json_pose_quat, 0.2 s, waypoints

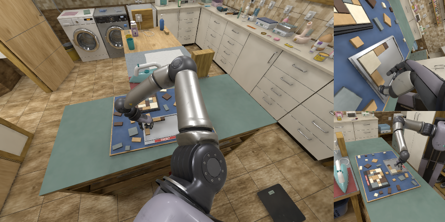R 363 -275 60, -7 23 -97, -69 -71 -12, 19, tips 12 17 104, 13 62 105, 6 36 62, -8 34 56. Base. Head -57 52. Camera 92 -65 634, 34 -51 -79, -84 -55 0
{"arm": {"position": [0.363, -0.275, 0.060], "rotation": [0.094, -0.922, 0.369, 0.074], "gripper": 0.019, "thumb": [0.012, 0.017, 0.104], "index": [0.013, 0.062, 0.105], "middle": [0.006, 0.036, 0.062], "ring": [-0.008, 0.034, 0.056]}, "base": [0.000, 0.000, 0.000], "head": [-0.990, 0.910]}

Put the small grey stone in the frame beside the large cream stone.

{"arm": {"position": [0.367, -0.258, 0.059], "rotation": [0.075, -0.920, 0.382, 0.053], "gripper": 0.022, "thumb": [0.012, 0.015, 0.104], "index": [0.013, 0.064, 0.105], "middle": [0.006, 0.037, 0.062]}}
